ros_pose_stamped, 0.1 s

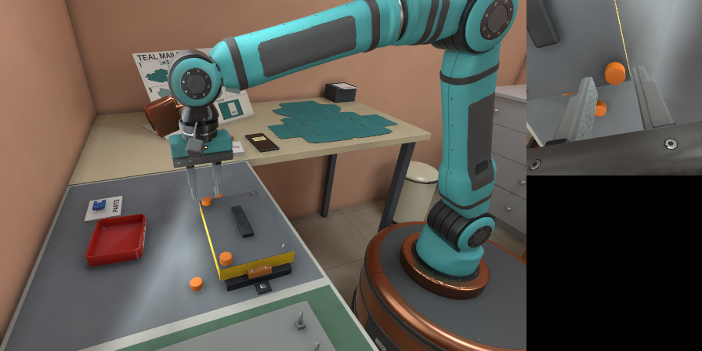R 685 436 73, -1 -1 -100, 78 63 -1, 35. Base. Camera 414 875 395, 28 -83 -49, -94 -33 2
pose: {position: {x: 0.6850, y: 0.4360, z: 0.0729}, orientation: {x: -0.431, y: -0.902, z: 0.004, w: 0.002}}
gripper: {position: 0.0349}
base: {forward: 0.0000, left: 0.0000, turn_left: 0.000}

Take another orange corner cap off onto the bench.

pose: {position: {x: 0.6847, y: 0.4364, z: 0.0576}, orientation: {x: -0.432, y: -0.902, z: 0.003, w: 0.003}}
